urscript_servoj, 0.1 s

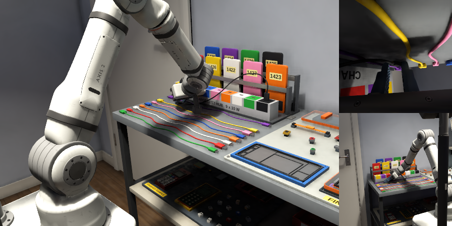R joints -3 27 112 82 48 53, 618 195 795, 33 75 -57, -92 40 0, 19. Torso joints 266. Base. Camera -181 -621 1152, 63 70 -34, 72 -69 -7
servoj([-0.0553, 0.4663, 1.9574, 1.4392, 0.8352, 0.9206])
rq_move(211)
set_torso([0.266])
set_base([0.000, 0.000, 0.0000])

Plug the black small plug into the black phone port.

servoj([-0.0538, 0.4727, 1.9518, 1.4260, 0.8440, 0.9302])
rq_move(255)
